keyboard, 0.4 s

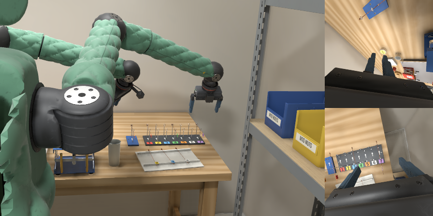R 216 540 1661, -7 92 38, 98 0 17, 110. L -184 512 1585, -34 82 47, -54 24 -81, 20. Camera 711, 2 31 95, 100 -5 0

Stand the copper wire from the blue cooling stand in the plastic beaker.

L> d31 f23 w6 e15 j6
